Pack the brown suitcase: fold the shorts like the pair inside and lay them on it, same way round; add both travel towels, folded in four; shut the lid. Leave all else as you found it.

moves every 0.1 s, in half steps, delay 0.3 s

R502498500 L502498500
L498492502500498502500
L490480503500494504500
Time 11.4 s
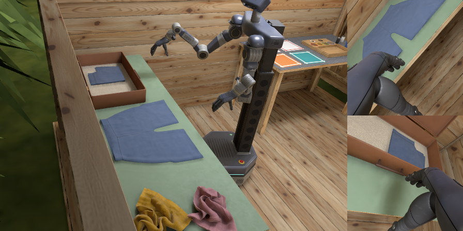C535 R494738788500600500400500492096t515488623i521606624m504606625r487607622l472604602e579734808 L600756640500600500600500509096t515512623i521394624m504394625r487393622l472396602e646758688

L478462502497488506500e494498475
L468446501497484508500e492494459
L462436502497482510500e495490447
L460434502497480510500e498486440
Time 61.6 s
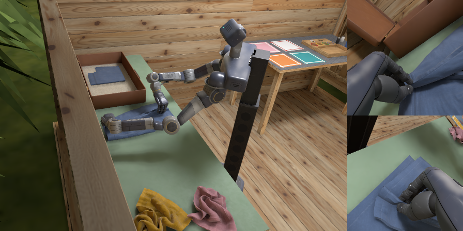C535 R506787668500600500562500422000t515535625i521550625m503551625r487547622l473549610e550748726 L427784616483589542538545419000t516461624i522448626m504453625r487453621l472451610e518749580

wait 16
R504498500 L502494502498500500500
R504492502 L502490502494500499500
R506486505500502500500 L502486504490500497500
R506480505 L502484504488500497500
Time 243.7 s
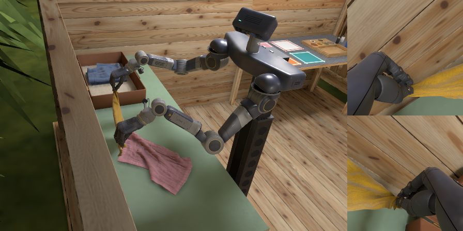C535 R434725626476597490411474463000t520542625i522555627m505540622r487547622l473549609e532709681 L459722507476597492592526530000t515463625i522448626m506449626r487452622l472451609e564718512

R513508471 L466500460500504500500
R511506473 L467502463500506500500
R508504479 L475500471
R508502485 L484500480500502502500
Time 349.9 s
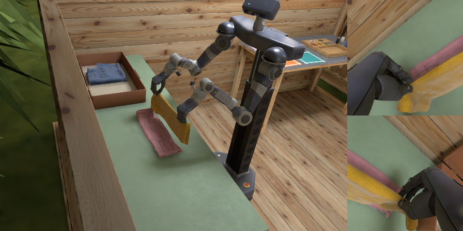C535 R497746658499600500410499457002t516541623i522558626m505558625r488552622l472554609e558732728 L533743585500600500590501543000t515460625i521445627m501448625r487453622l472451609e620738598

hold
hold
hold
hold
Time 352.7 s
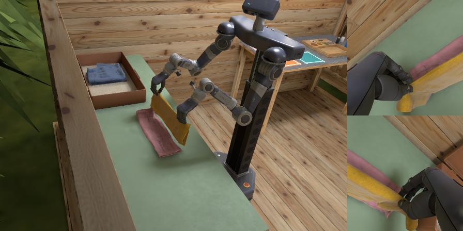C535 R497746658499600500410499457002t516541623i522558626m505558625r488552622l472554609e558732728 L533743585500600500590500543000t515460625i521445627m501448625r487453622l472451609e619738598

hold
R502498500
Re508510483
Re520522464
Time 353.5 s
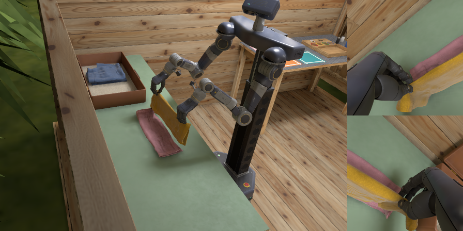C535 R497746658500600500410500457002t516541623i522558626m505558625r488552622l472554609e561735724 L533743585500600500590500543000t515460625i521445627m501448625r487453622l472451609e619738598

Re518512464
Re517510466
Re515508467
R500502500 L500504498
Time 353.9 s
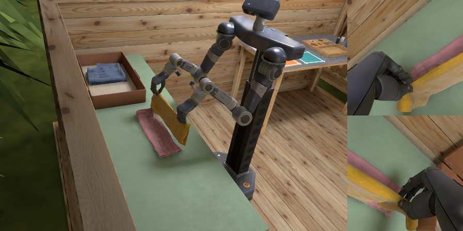C535 R497746658500600500410500457002t516541623i522558626m505558625r488552622l472554609e566739716 L533743585500600500590500543000t515460625i521445627m501448625r487453622l472451609e619738598

R500506500 L498510498
R498510500500502500500 L496518498500502500500
R498516500 L494526495
R504518502 L502528498498502502500
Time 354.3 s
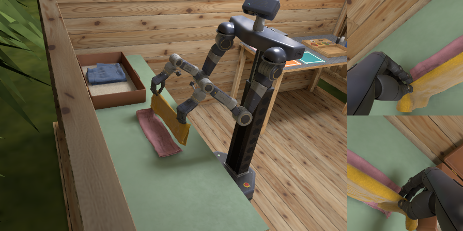C535 R497747658500600500410500457002t516541623i522558626m505558625r488552622l472554609e569741710 L533743585500600500590500543000t515460625i521445627m501448625r487453622l472451609e619738598

R512516505498502504500 L512524503498502504500
R519514508495502508500 L523520508497500508500
R525514510497500510500 L531518513497500508500
R529514511497500508500 L535518513495500508500
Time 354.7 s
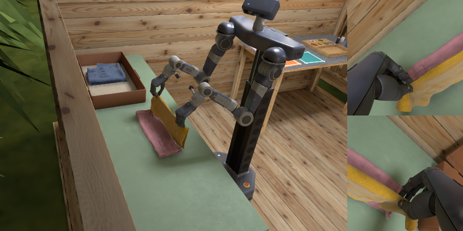C535 R497751658499600499409499458002t516541623i522558626m505558625r488552622l472554609e573742710 L532750585498600499591502542000t515460625i521445627m501448625r487453622l472451609e623740600

R527516511497500508500 L533518511495500508500
R525520510497500508500 L529522511497500508500
R523520512497500506500 L525522510497500506500
R523522510495500506500 L525522510497500506500
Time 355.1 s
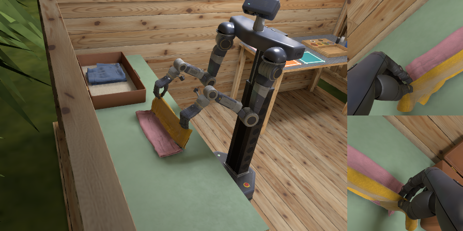C535 R502754660493600497409493458002t516541623i522558626m505558625r488552622l472554609e582745711 L538754587493600496591508542000t515460625i521445627m501448625r487453622l472451609e631743604

R523522510497500506500 L525524510497500506500
R525522510497500506500 L525524510497500506500
R525522510497500508500 L525524510497500508500
R523524510497500508500 L525524510497500508500
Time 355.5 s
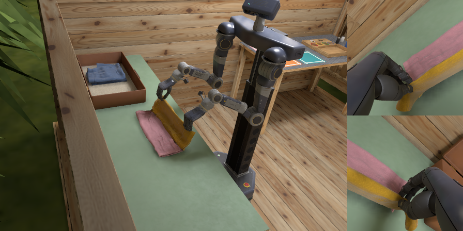C535 R507760663488599494410487458002t516542623i522558626m505558625r488552622l472554609e597746711 L544759590488599494590514541000t515460625i521444627m501448625r487453622l472451609e644746612

R523524510497500506500 L525524510495500506500
R523524510497500506500 L525524510495500506500
R523524510497500506500 L525524510497500506500
R523522510497500506500 L523524510497500506500
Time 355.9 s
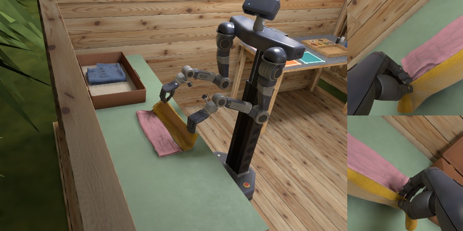C535 R512765665483598492411481459002t516542623i522558626m505558625r488552622l472554609e610745710 L549765592483598492589519541000t515460625i521444627m501448625r487453622l472451609e654746619

R523522510497500506500 L523524510497500506500
R523524510497500506500 L525524510497500506500
R523526510497500506500i497474487 L525524510
R523524508497500506500 L525524510498500504500
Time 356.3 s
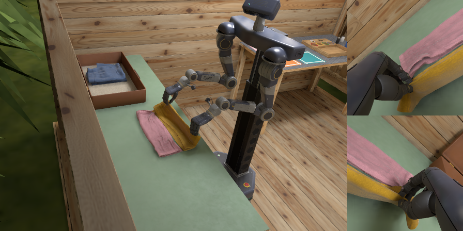C535 R516770666479597491412477459001t516542623i522558626m505558625r488552622l472554609e618743710 L553770594479597490588523540000t515460625i521444627m501448625r487453622l472451609e661745623

R523524510498500504500 L525524510497500506500
R523526510498500504500 L523526510497500506500
R521526510497500506500 L523526508497500506500e525484531
R521526508497500506500 L523526508497498506500e523484530
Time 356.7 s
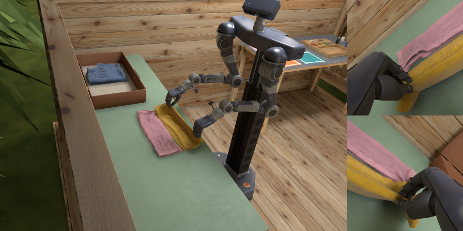C535 R521776669475596488413473459001t516542623i522558626m505559625r488552622l472554609e629739710 L559776596475596488587528540000t515460625i521444627m501448625r487453622l472451609e670741630

R521526508495500506500 L521526510497498506500e522484524
R517522508497500506500 L517522508497500506500e518488518
R514516505 L514516505e511492513
R508510503500500502500 L508510503
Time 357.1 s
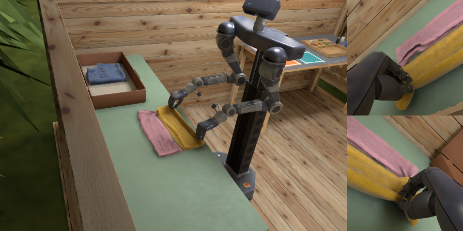C535 R525781670472595487414469460001t516542623i522558626m505559625r488552622l472554609e634736711 L563781598471595486586532540000t515460625i521444627m501448625r487453622l472451609e675739635

R502502502
hold
hold
hold
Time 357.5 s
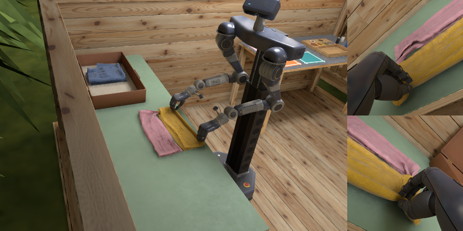C535 R527784671469594486415466460001t516542623i522558626m505559625r488552622l472554609e637735713 L565784599469594486585534539000t515460625i521444627m501448625r487453622l472451609e677737638

hold
hold
L500500498
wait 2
Li497532484
Rt504531482i498481491m500491495r500504501l499504501 Lt505461478i498524489m503508495r499495501l499495501
Rt501503497i499502498m499508499r499517502l498516503 Lt501492495i500500498m502491500r499482502l497481503
Rt499474502i499522500m499523500r500527500l499527501 Lt500524500i500479500m500473501r498466500l499469501
Rt498465502i498526500m500520501r500528499l501523500 Lt499534500i500472499m501475500r499469499l502472499
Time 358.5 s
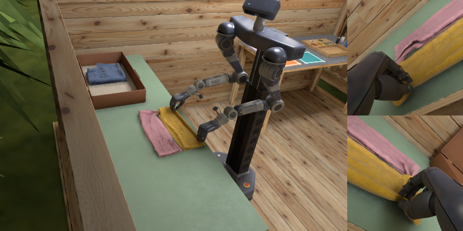C535 R527784671469594486415466460001t516542623i522558626m505559625r488552622l472554609e637735713 L565784599469594486585534539000t515460625i521444627m501448625r487453622l472451609e677737638

Rt499464501i498524499m500519500l501515498 Lt499535499i499473498m502482499r502481498l502481498
Rt500484499i499510499m500509499l502509498 L500498502t500516499i500487498m502488499r502492499l502490498
Rt500497500i499501500m500504500 Lt500503499i500496499m501493500
Rt500502500 L500498500500500502500l500497499
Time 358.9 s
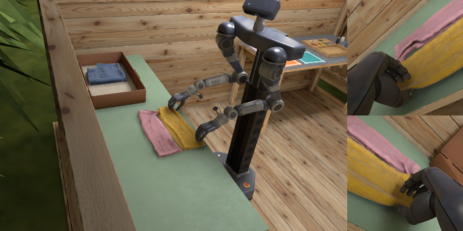C535 R527784671469594486415466460039t515523625i522577626m504577626r487578623l471579611e637735713 L565784599470594486585534539035t515477625i521427627m502426626r485422623l471422611e677737638

Li500501500l500497499
Ll499496499
hold
Ll499497499
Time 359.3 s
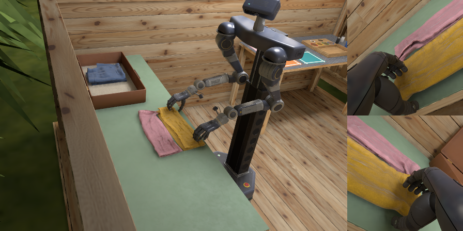C535 R527784671469594486415466460063t515508624i521586625m504585625r487586622l473587609e637735713 L564784599469594485585534539062t515492624i521414625m504415625r487414622l473415610e677737638

hold
hold
hold
R504484502500500498500 L504484502502500496500
R506468503501500494500 L506468503503500492500
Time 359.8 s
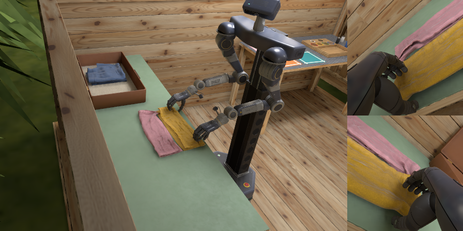C535 R527784671469594486415466460062t515508624i521585625m504585625r487586622l473587609e637735713 L564784599469594486585534539062t515492624i521415625m504415625r487414622l472412610e677737638

R506452501503502488500 L508452503505500488500
R506446503505500486500 L510446503505502486500
R504460502507488491500 L506460503503514488500
R502480500507476495500 L502480500501526492500
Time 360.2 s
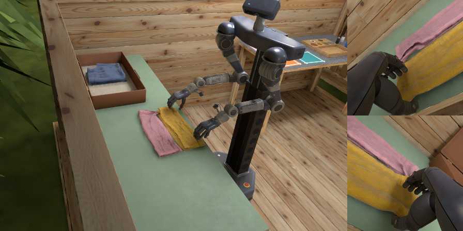C535 R528780671473595487414469460062t515508624i521585625m504585625r487586622l473587609e638734713 L565780599473595487586530540062t515492624i521415625m504415625r487414622l473413610e677737637

R498488496506470497500 L498488502499530494500
R495490493504468498500 L498490504499532494500
R495492491504468498500 L498492504499532494500
R495492489506468497500 L497492506496532496500
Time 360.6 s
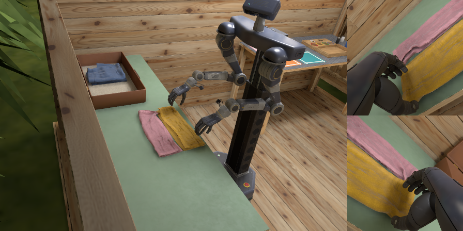C535 R528772671481597489419478446062t515508624i521585625m504585625r487586622l473587609e632738713 L566772600479598492594522526062t515492624i521415625m504415625r487414622l473413610e675740631

R493492485506468497500 L495492508496532496500
R492492483504468498500 L495492508499532494500
R490492483504468498500 L495494508499532494500
R490494479504468498500 L493494509498534496500
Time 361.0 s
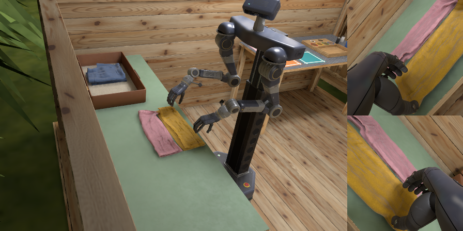C535 R527771669485598489434482427062t515508624i521585625m504585625r487586622l473587609e622742714 L566770601482598495598518502062t515492624i521415625m504415625r487414622l473413610e671742627

R486494477504468498500 L493494511498534496500
R484494474506468497500 L493494511498532496500
R485494472506468497500 L491496513499532494500
R483496468504468498500 L489494513499532494500
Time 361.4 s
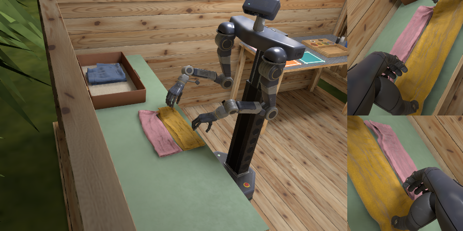C535 R525769665489599489452485414062t515508624i521585625m504585625r487586622l473587609e613744712 L564769603485599498597515479062t515492624i521415625m504415625r487414622l473413610e665744625

R479496466504470498500 L487496513497532494500
R477496464504470498500 L487496515496532496500
R478496460504468498500 L484496517498530496500
R476496457504468498500 L482496516499532494500
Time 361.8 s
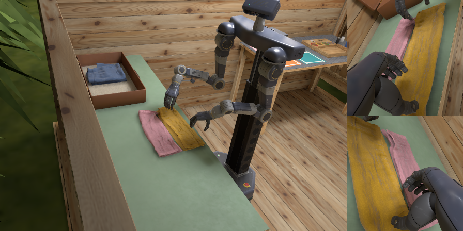C535 R521769658493599491474490404062t515508624i521585625m504585625r487586622l473587609e598746709 L562768606489599500589510456062t515492624i521415625m504415625r487414622l473413610e656746621

R472496457506468499500 L482498516499532494500
R470496455506468499500 L480498518498532496500
R467496451504470498500 L478498520498532496500
R465498448504470498500 L476498518499532494500
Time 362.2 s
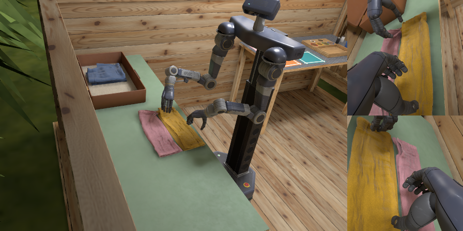C535 R515768649497600494498494400062t515508624i521585625m504585625r487586622l473587609e583745705 L558768609493600500576506435062t515492624i521415625m504415625r487414622l473413610e646746616

R463498444504468498500 L474498518499532494500
R463498444504470498500 L474498520498530496500
R470498457502476498500 L480498516498524496500
R481498472502484500500 L487498511498516498500
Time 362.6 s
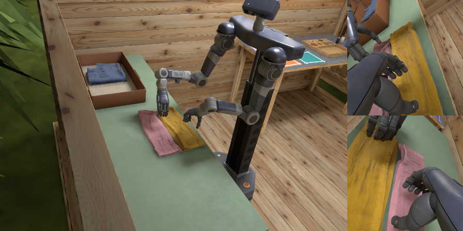C535 R507768638499600498523498403062t515508624i521585625m504585625r487586622l473587609e565738699 L552768613497600501558502418062t515492624i521415625m504415625r487414622l473413610e635745612

R491498485 L493498505500508500500
R500498496500498500500
hold
hold
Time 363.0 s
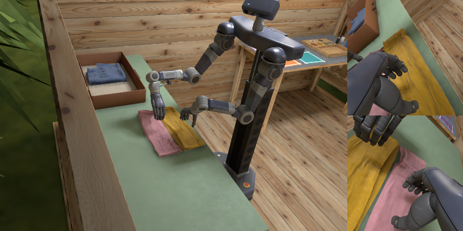C535 R501768629501600500538500408062t515508624i521585625m504585625r487586622l473587609e552728691 L548768616500600500544500410062t515492624i521415625m504415625r487414622l473413610e625742609

hold
B506494500
B516486499
B521481499
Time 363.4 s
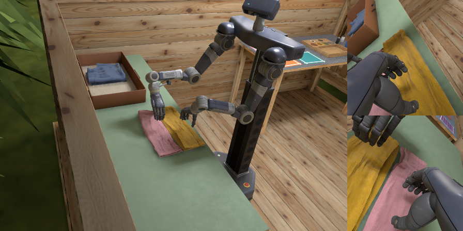C535 R501768629501600500538500408062t515508624i521585625m504585625r487586622l473587609e551728691 L548768616500600500543500410062t515492624i521415625m504415625r487414622l473413610e625742608

B516485499
L498500504
R512492501500500502500
hold
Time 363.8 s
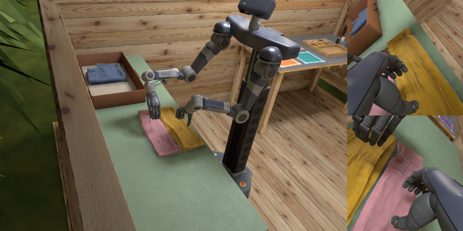C535 R492768631501600500538500408062t515508624i521585625m504585625r487586622l473587609e544727693 L539768618500600500543500410062t515492624i521415625m504415625r487414622l473413610e617742610

hold
R496502500
hold
hold
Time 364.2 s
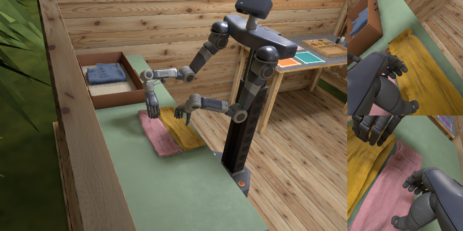C535 R493767631500600500538500408062t515508624i521585625m504585625r487586622l473587609e542728694 L540767618499600500543500410062t515492624i521415625m504415625r487414622l473413610e616742611

hold
hold
hold
R507500491 L499502508
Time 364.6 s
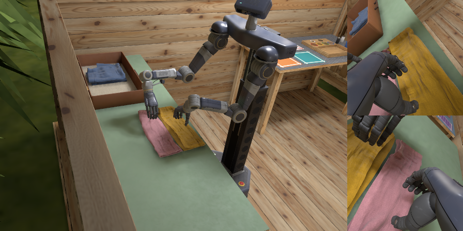C535 R491768631501600500538500408062t515508624i521585625m504585625r487586622l473587609e542728693 L538768619500600500543500410062t515492624i521415625m504415625r487414622l473413610e615742611

R510504479 L494504518
R515510465 L492510525
R520514458 L491514531500498500500
R520518458 L493518533
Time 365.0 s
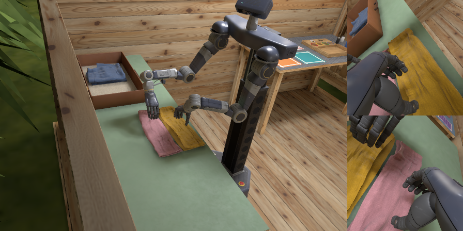C535 R493768629501600500538500407062t515508624i521585625m504585625r487586622l473587609e542728693 L538768620500600500543500410062t515492624i521415625m504415625r487414622l473413610e616742611

R520520462500500502500 L493522529
R517524468 L493526525
R512526475 L496526520500498502500
R510526481 L498528516
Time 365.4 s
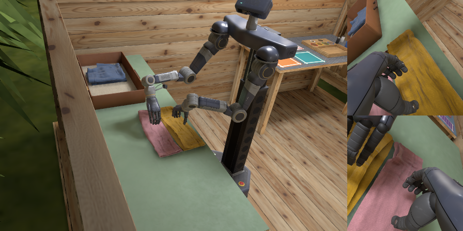C535 R496772621501600500538500408062t515508624i521585625m504585625r487586622l473587609e543727689 L536772626500600500544500410062t515492624i521415625m504415625r487414622l473413610e616742612

R508528485500498502500 L499530514
R507532491 L499534510
R504536496 L501536506
R504532498 L502530504
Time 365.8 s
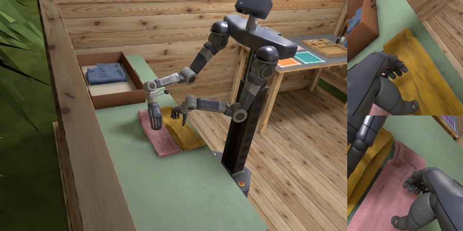C535 R498779615500600500539500408062t515508624i521585625m504585625r487586622l473587609e544726686 L534779631500600500545500411062t515492624i521415625m504415625r487414622l473413610e617743614

R502522498 L502522504
R502510500 L504512502
hold
hold
